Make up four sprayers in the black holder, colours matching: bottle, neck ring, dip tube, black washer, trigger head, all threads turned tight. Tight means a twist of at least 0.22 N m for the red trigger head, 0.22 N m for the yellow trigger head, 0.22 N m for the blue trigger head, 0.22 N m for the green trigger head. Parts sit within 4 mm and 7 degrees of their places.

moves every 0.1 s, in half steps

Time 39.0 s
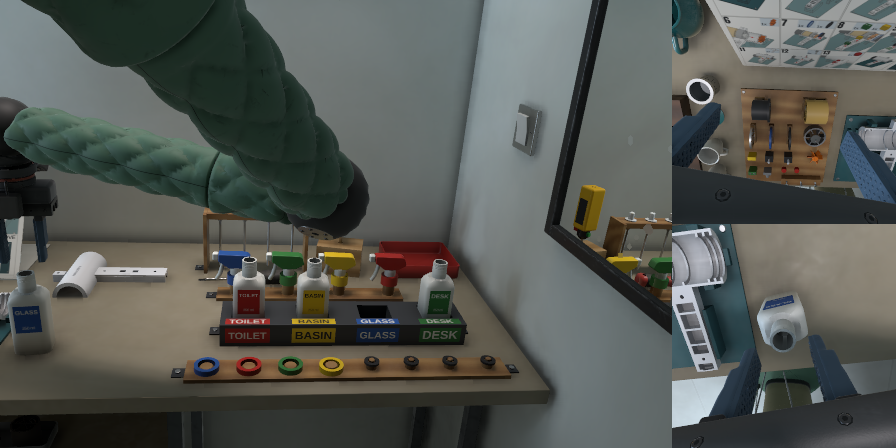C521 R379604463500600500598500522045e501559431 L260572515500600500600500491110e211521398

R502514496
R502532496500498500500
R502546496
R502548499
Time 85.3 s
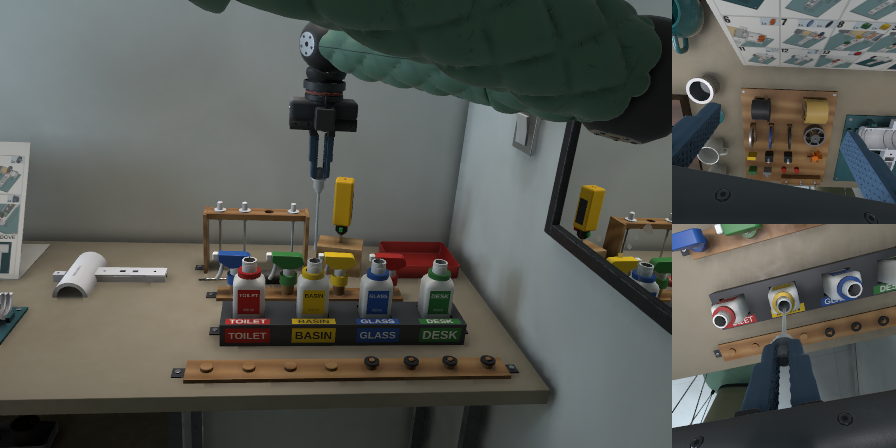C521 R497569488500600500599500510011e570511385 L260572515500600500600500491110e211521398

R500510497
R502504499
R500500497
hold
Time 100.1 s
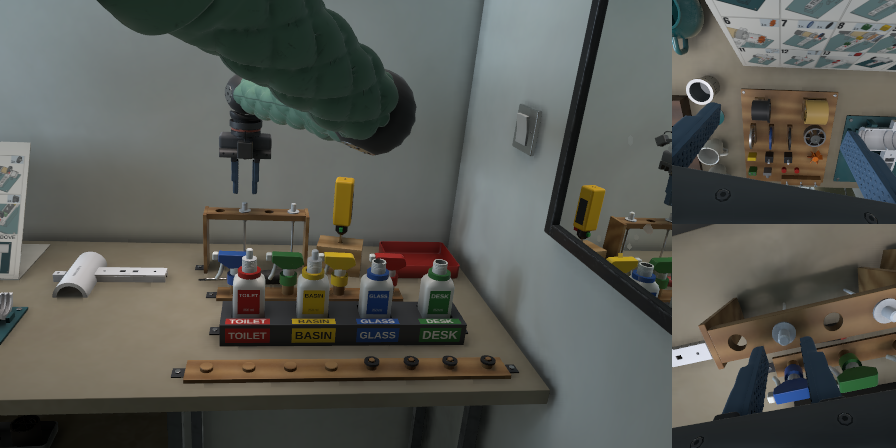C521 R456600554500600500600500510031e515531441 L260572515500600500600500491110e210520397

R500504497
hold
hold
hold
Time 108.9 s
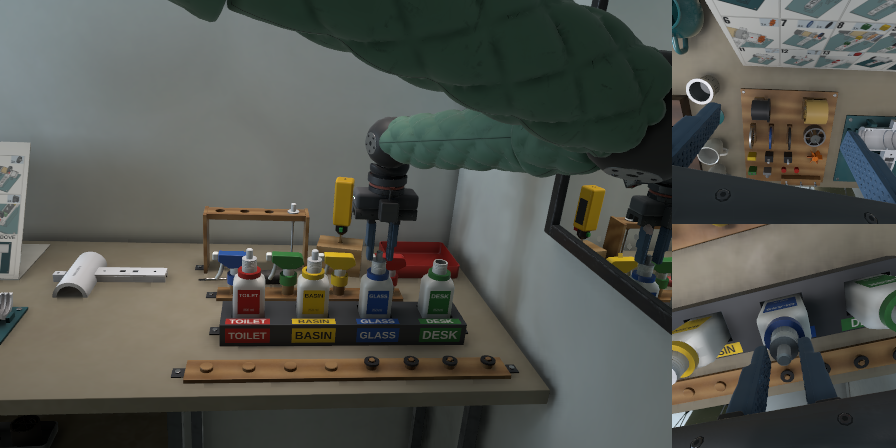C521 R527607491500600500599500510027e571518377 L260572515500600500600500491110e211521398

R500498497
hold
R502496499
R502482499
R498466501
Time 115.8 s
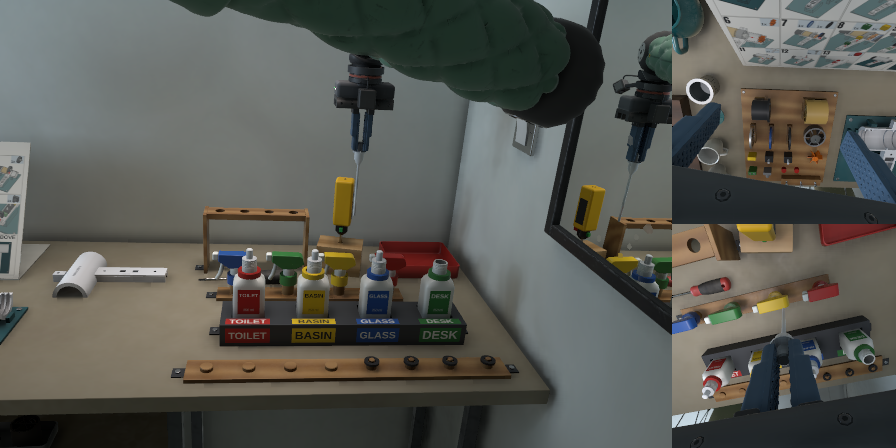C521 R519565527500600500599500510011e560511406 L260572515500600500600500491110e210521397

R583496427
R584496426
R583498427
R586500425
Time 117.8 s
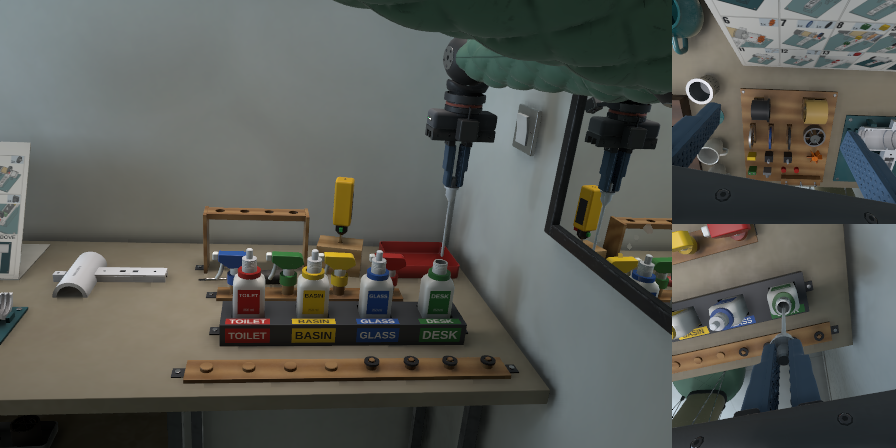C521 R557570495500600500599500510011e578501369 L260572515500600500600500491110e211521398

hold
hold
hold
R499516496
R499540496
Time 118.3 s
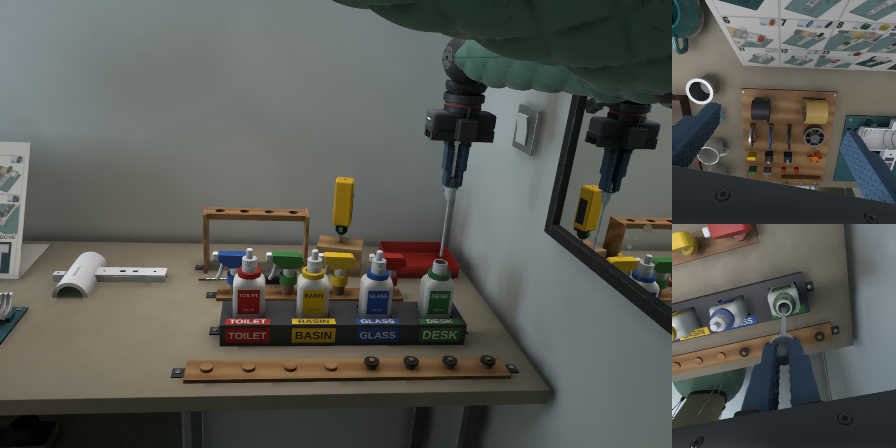C521 R557571495500600500599500510011e577502370 L260572515500600500600500491110e211521398

R499566498
R499588498
R500594497
R499590496
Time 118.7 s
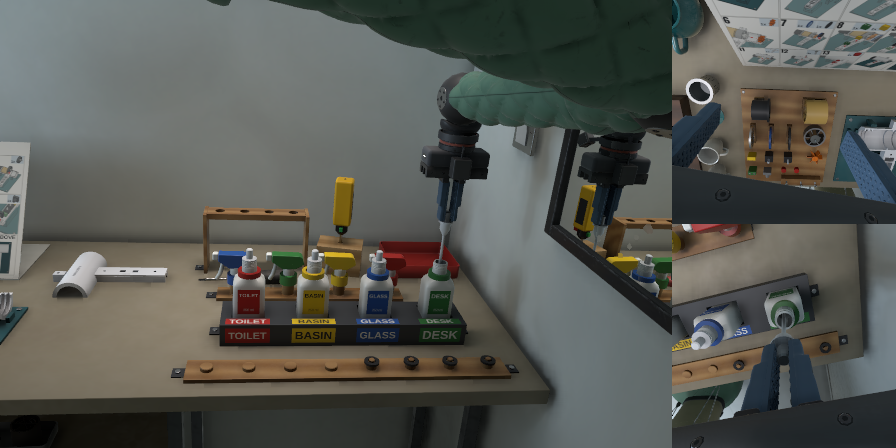C521 R556587495500600500599500510011e575508372 L260572515500600500600500491110e211521398

R499576496
R499560498e486526525
R500540497
R500526497
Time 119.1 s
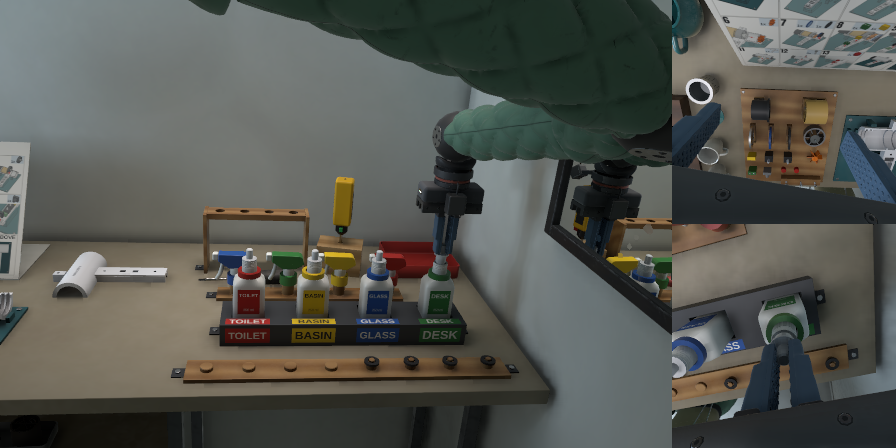C521 R557603495500600500599500510011e574513374 L261572515500600500600500491110e210521398

R498516497
R499510498500500500516
hold
hold
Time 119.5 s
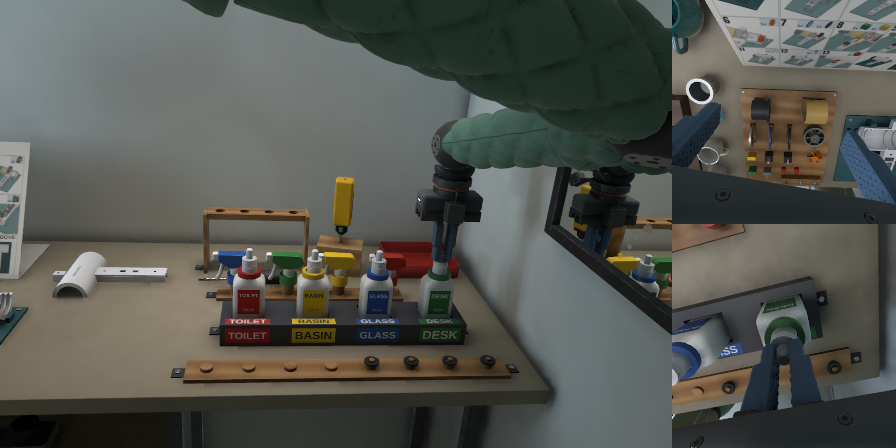C521 R557607495500600500599500510021e573514374 L260572515500600500600500491110e210521398

hold
hold
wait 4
R499498496
hold
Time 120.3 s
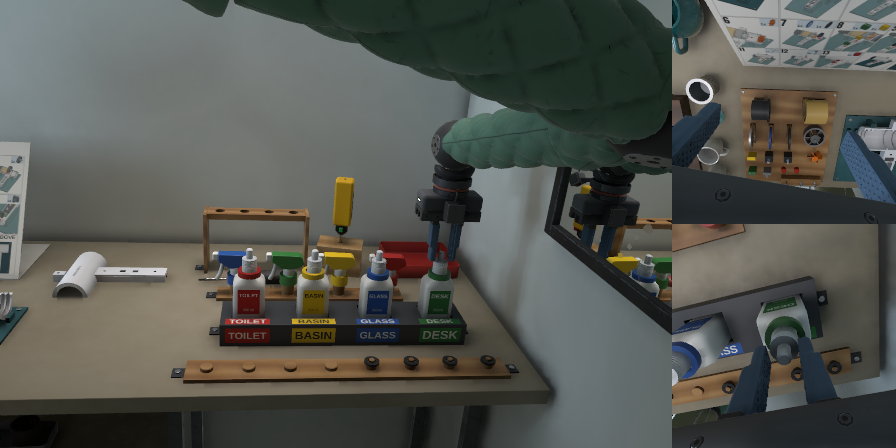C521 R556607494500600500599500510027e573514374 L260572515500600500600500491110e211521398

R500496497
hold
R500494497
R499482498
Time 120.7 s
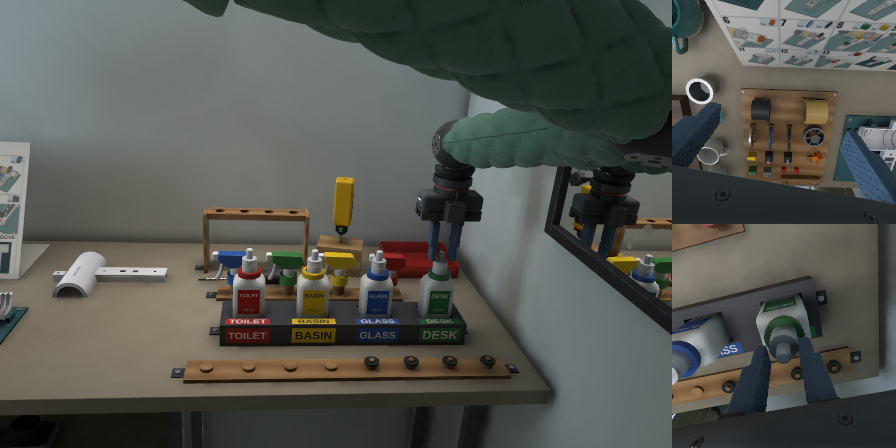C521 R557606494500600500599500510027e573514374 L260572515500600500600500491110e211521398

R502468496
R510466480
R522472462500500500515
R537492438
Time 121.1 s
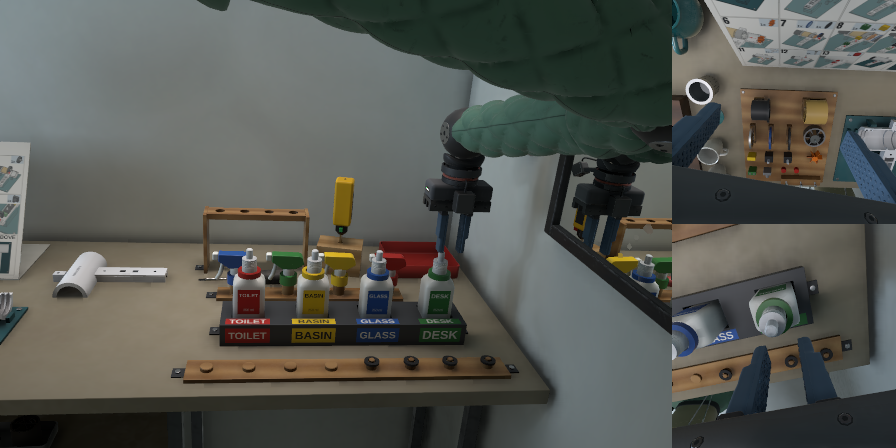C521 R559601491500600500599500510027e576510369 L260572515500600500600500491110e211521398

R551514418
R555536413
R549552422
R542570432
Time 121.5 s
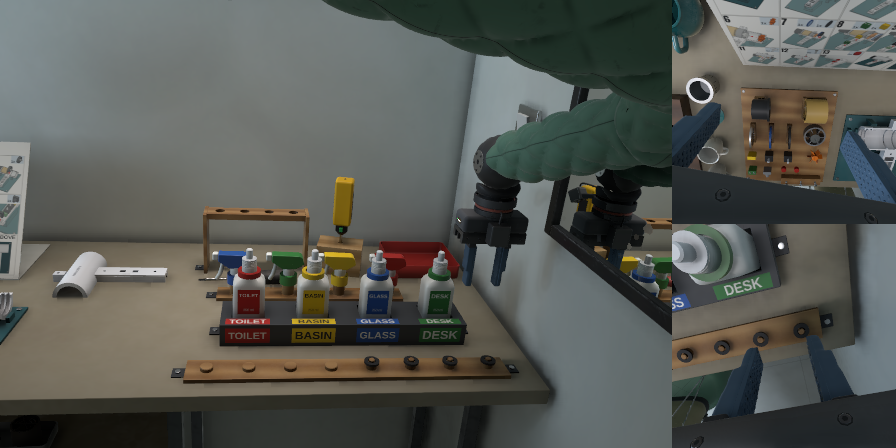C521 R572610471500600500599500510042e580504356 L260572514500600500600500491110e210521398

R533580446
R523586461
R513582473
R505562484e489530523
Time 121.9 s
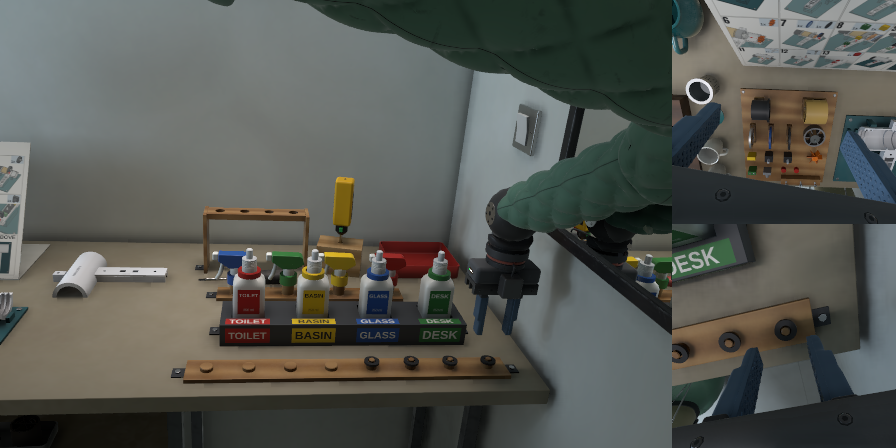C521 R576629464500600500599500510042e579508354 L261572515500600500600500491110e211521398

R501536494
R502516499
R498512497
R498506497
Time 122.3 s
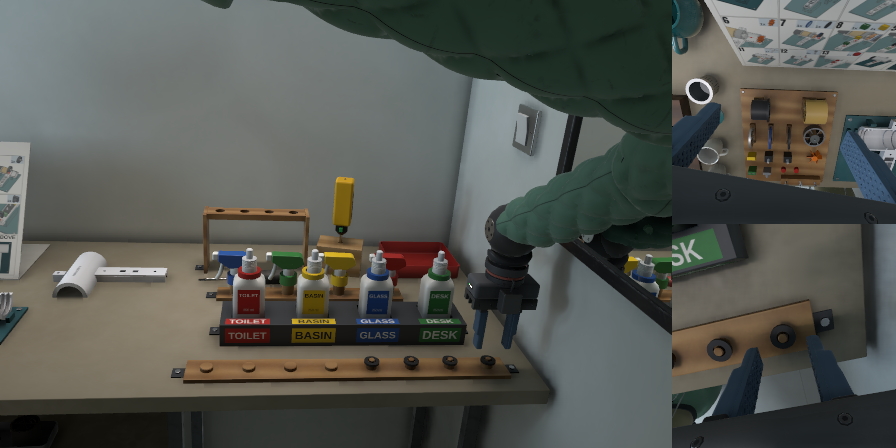C521 R577634464500600500599500510042e578511356 L261572515500600500600500491110e211521398

R497502500
hold
hold
hold
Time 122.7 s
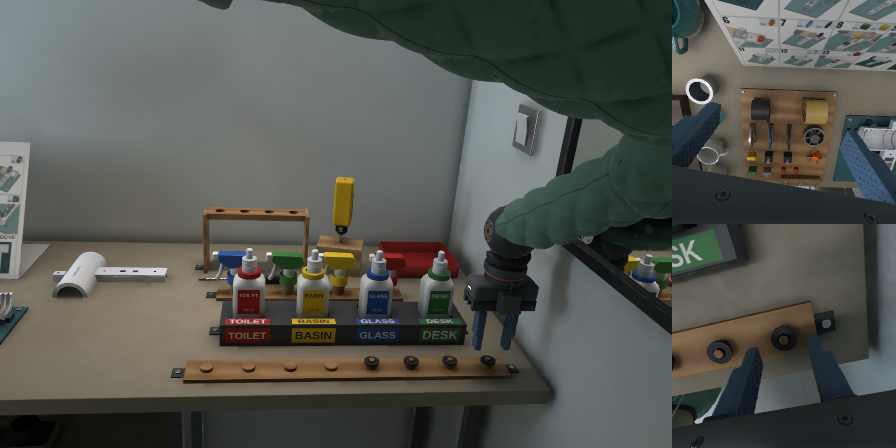C521 R576634464500600500599500510042e578511356 L261572515500600500600500491110e211521398

R499508498
R499518498
R499524498
R500526497
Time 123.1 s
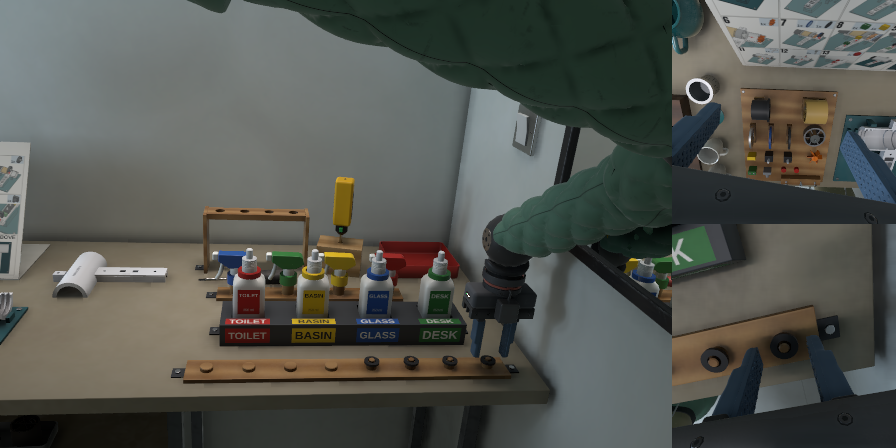C521 R576639464500600500599500510042e577514358 L261572515500600500600500491110e211521398

R500520497
R499508498
hold
R498498497
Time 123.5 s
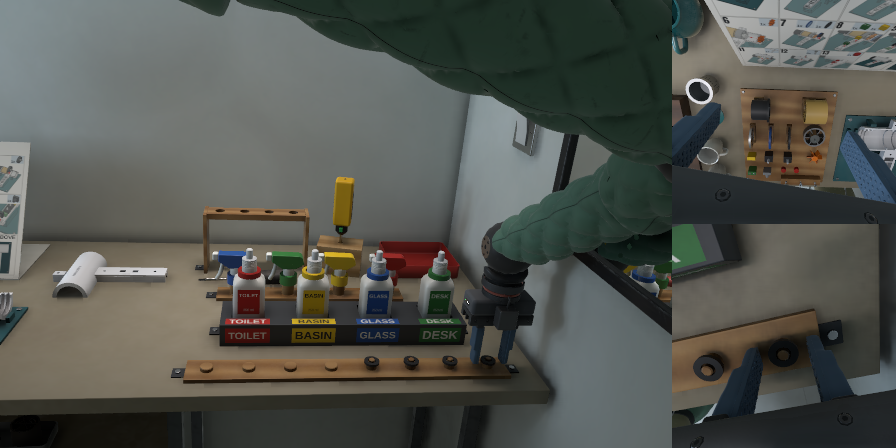C521 R577642464500600500599500510042e576515358 L261572515500600500600500491110e211521398

R498496497500500500460
hold
hold
hold
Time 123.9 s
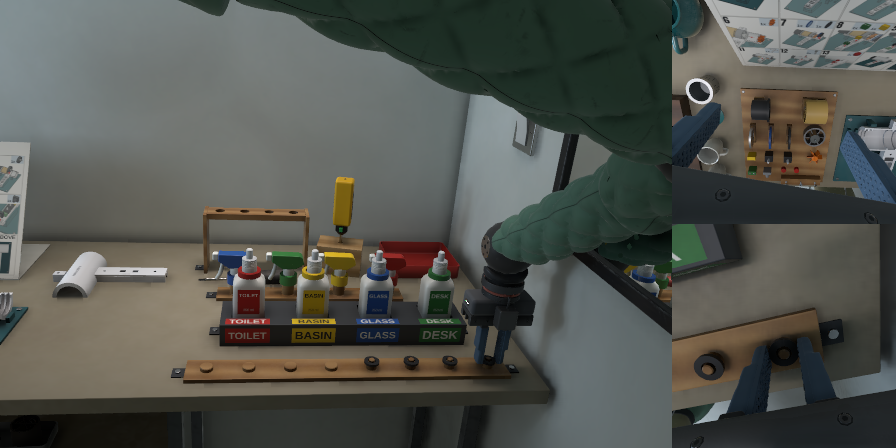C521 R576641464500600500599500510026e576515358 L261572515500600500600500491110e211521398

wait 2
R499496498
R499484498
R499464498
R497436502
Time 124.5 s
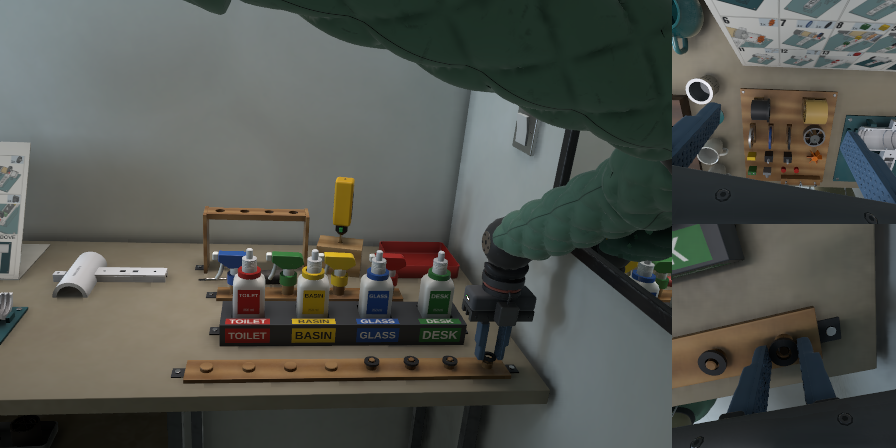C521 R576638464500600500599500510026e577514357 L261572515500600500600500491110e211521398

R493414508
R487404517
R478402528
R471410541
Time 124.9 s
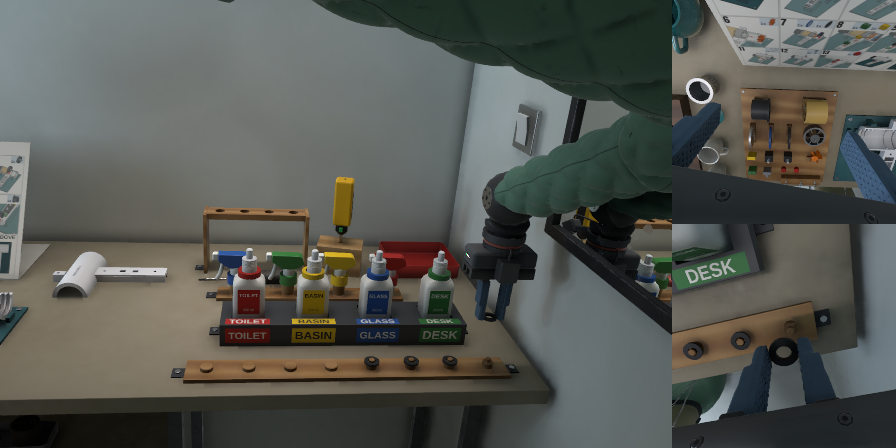C521 R574619468500600500599500510026e579506355 L260572515500600500600500491110e211521398

R466418552
R459426560e490510544
R454434566e487514557
R452446570
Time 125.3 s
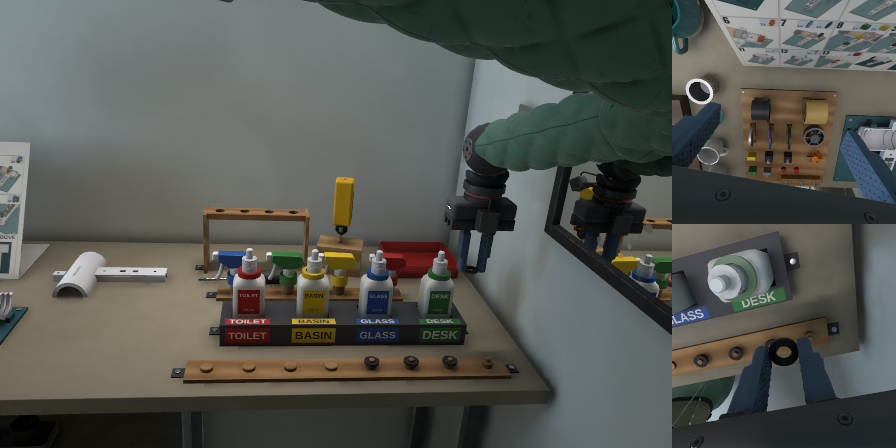C521 R565603481500600500599500510026e578506362 L261572515500600500600500491110e211521398

R452458570
R464480556
R472496540
R484506519
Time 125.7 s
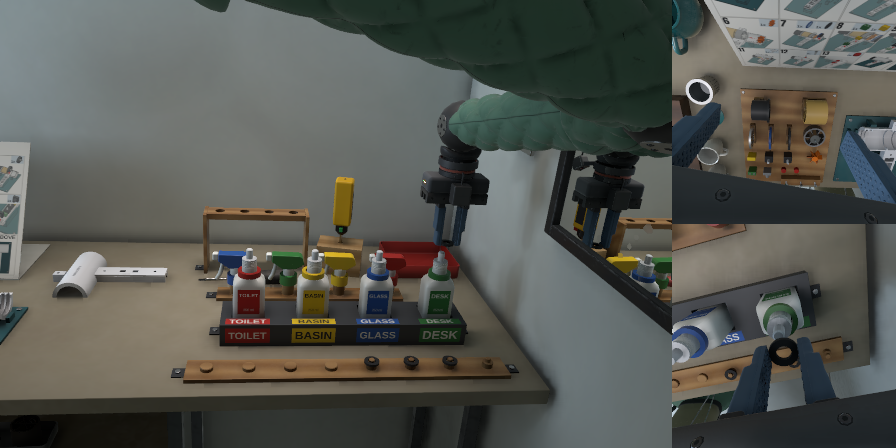C521 R557599494500600499599500510026e575511372 L260572515500600500600500491110e211521398

R497508502
R500506497
R500502497
hold
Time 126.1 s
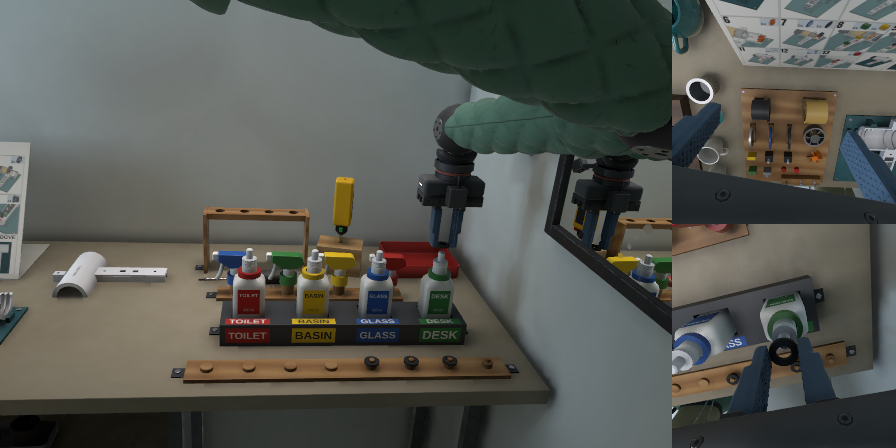C521 R557600495500600500599500510026e574512373 L260572515500600500600500491110e210521398

R499500498
hold
hold
R500504497
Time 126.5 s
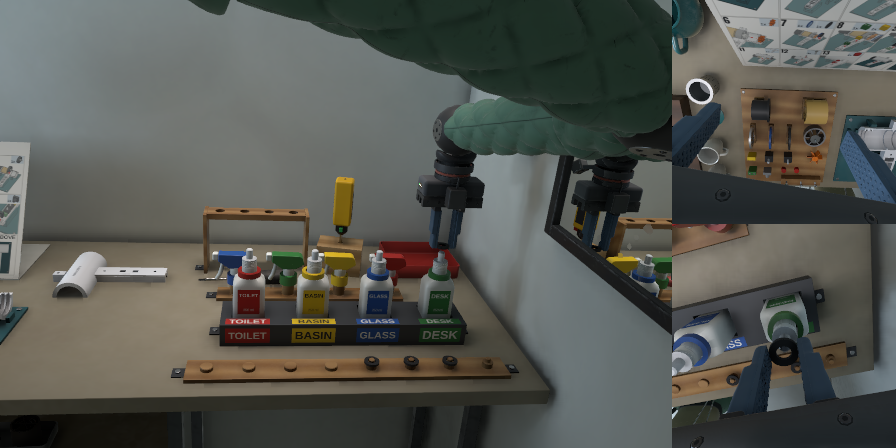C521 R556601495500600500599500510026e574512373 L260572515500600500600500491110e211521398

R499512496
R499520496
R500524497
R500520497
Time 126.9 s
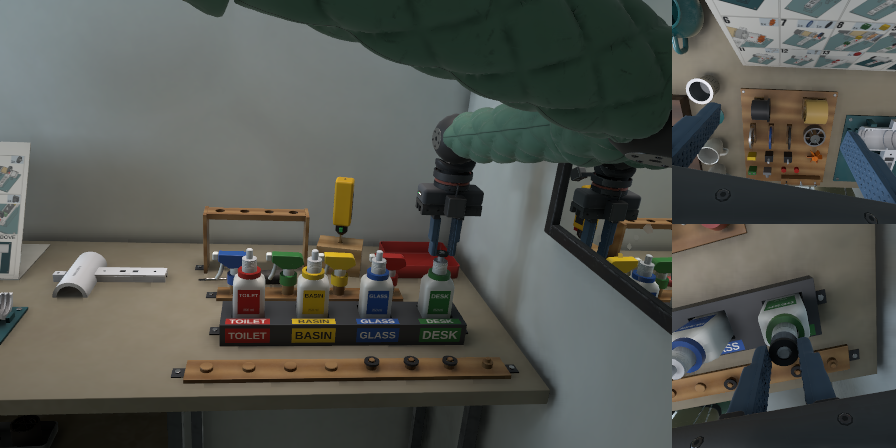C521 R557605495500600500599500510026e573514374 L260572515500600500600500491110e210521398

R499512498502500499515
hold
R499498498
hold
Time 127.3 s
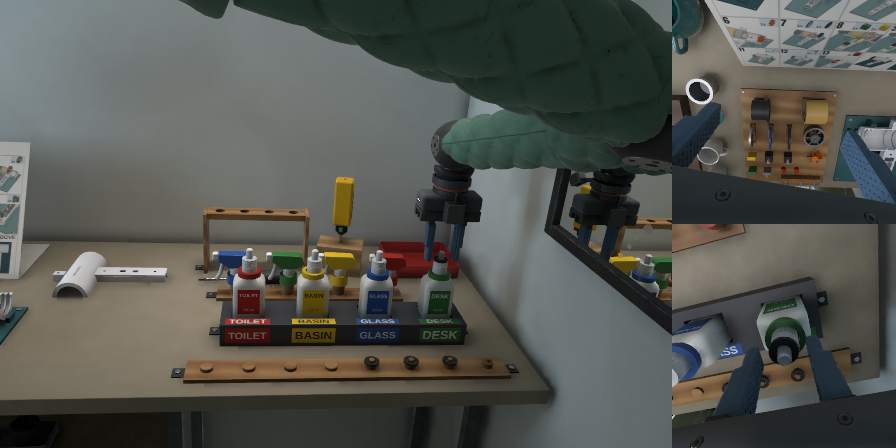C521 R556607495500600500599500510041e573514374 L260572515500600500600500491110e210521398

hold
hold
R500484497
R500470497
R502464489
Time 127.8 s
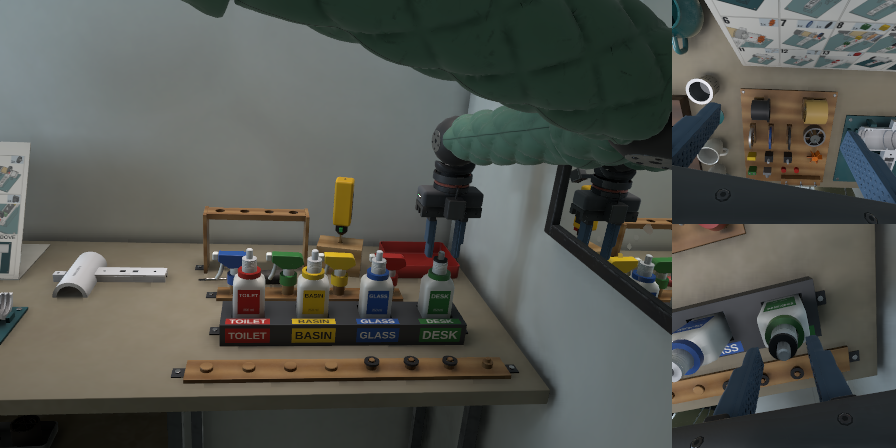C521 R557605495500600500599500510041e574513373 L260572515500600500600500491110e211521398

R501474474
R503504453
R503536436
R504558428e507496472
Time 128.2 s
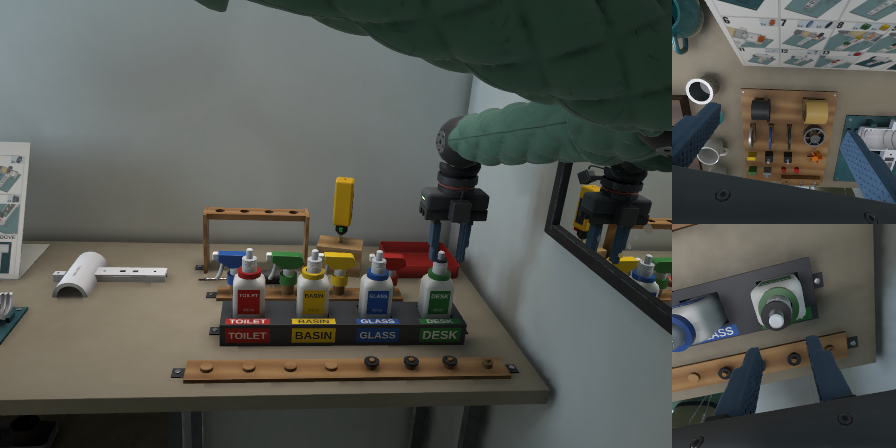C521 R557605486501600500599499510041e576510366 L260572515500600500600500491110e210521398

R503566426
R507570428
R504574430
R504568438
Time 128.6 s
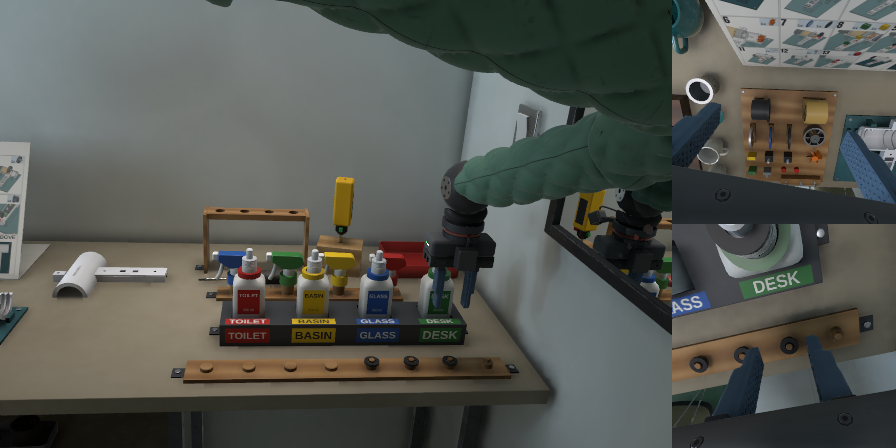C521 R558621470500600500599500510041e578509358 L260572515500600500600500491110e211521398

R503562446
R501544464
R500528480
R500516493
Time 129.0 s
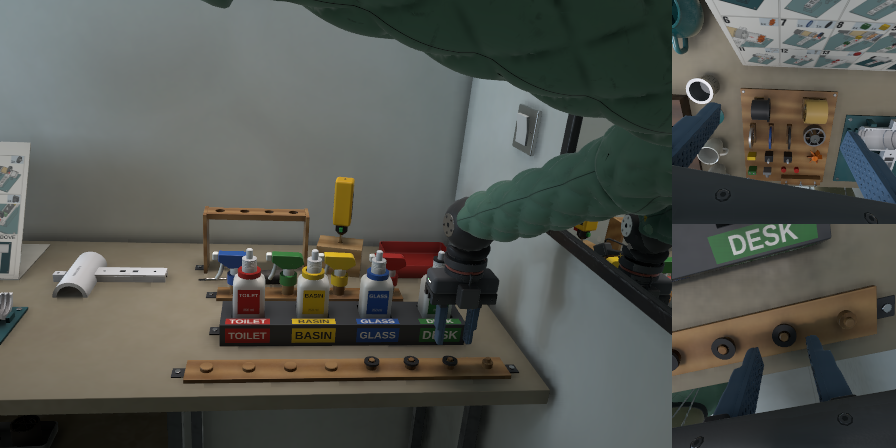C521 R559632462500600500599500510041e578511355 L260572515500600500600500491110e211521398

R499510498
R499504498
R499502498
hold
